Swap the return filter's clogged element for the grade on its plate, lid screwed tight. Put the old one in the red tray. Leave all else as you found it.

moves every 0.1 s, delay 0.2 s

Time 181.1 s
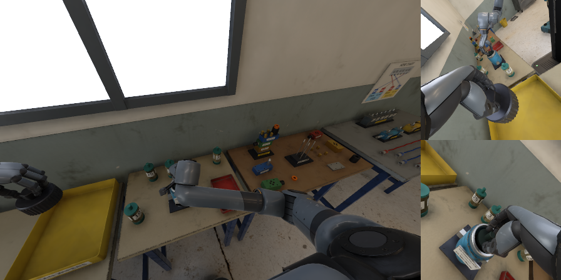C540 R467638337499600504447496585021t517528624i525565625m506566625r486565621e568611297 L360605306500600503408501462029t518476623i525432625m506428625r486437621e377536226

Rt503527487i499486493m500495496
R500497500i499485493m500493496e502497503
R500493500t504525489i499482493m500490496r500498500
R500487500t504526488i498480492m500489496
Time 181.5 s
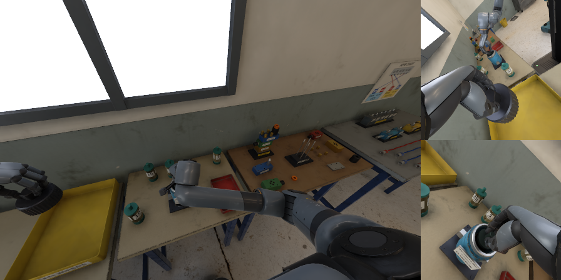C540 R467638337499600504447496585006t517538622i525561624m506562624r486559621e568611296 L360605306500600503408501462029t518476623i525432625m506428625r486437621e377536226

R500481500t505530484i498478491m500488495 Lt504460483i498523492
R500472499t506534481i498477489m500487494
R501462498t507534481
R501454499500500500500t507533482
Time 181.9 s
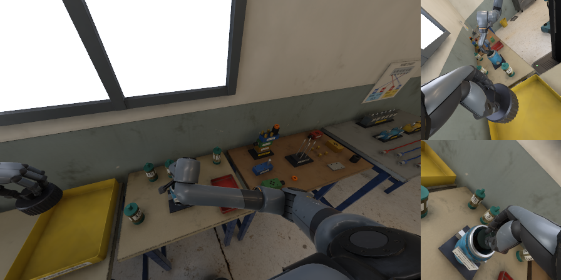C540 R467634337499600504448496585005t516539622i525560624m506561624r487557621e568609298 L360605306500600503408501462029t517476623i525432625m506428625r486437621e377536226

R500448500i498478490
R504448501t507531483e490484517
R513451501
R526460502t507529485i498480491
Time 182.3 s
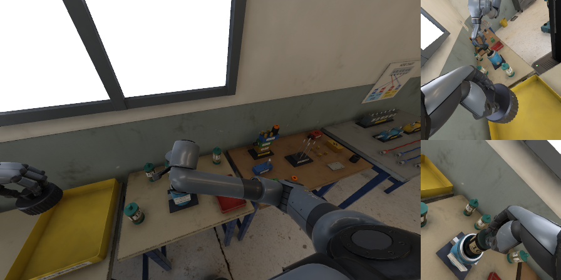C540 R467615337498600505448495585005t515539622i525560624m506562624r487557621e564605303 L360605306500600503408501462029t516476623i525432625m506428625r486437621e377536226

R541478502m500488494
R552492503
R556498504
R555500504 L501498500
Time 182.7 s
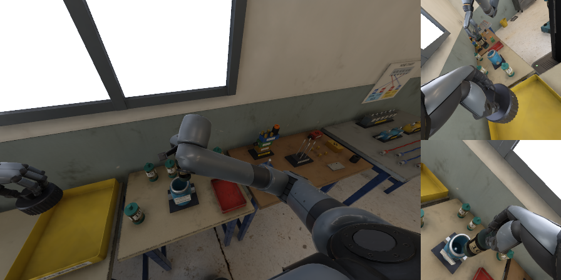C540 R478599338498600505447495585005t516539622i525560624m506561624r487557621e568601306 L360605306501600503408502462029t516476623i525432625m506428625r486437621e377536226

R554500504
R552503504
R549508504501500500500e510529455
R546518503e483548445
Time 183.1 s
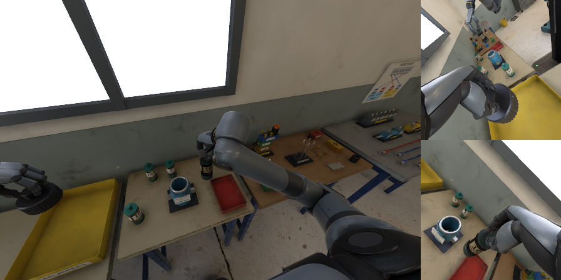C540 R501599340498600505447495585005t516539622i525560624m506561624r487557621e587603294 L360605306500600503408502462029t516476623i525432625m506428625r486437621e376536226

R538532502e490536445
R528542501e507516451
R516549501500500499500
R507547500
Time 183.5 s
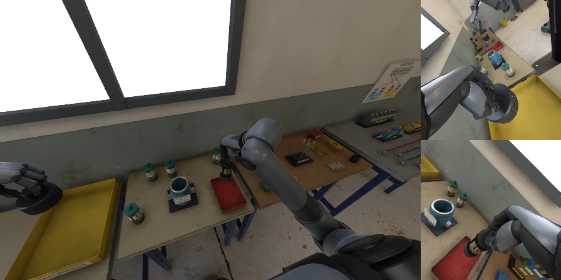C540 R521607341497600505447494585005t516539622i525560624m506561624r487557621e588617273 L360605306500600503408502462029t516476623i525432625m506428625r486437621e377536226

R502537500t508529486
R500525500
R499512499
hold
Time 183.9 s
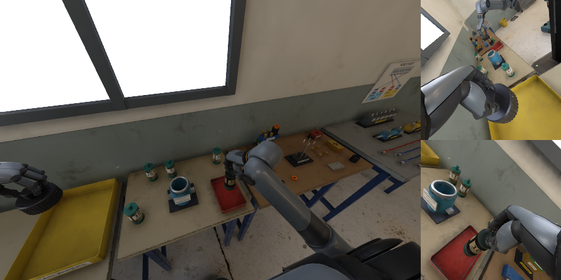C540 R525626342498600505447495585005t516539622i525560624m506561624r487557621e592619258 L360605306500600503408501462029t516476623i525432625m506428625r486437621e376536226

hold
hold
hold
R500508499t506528486m500489495
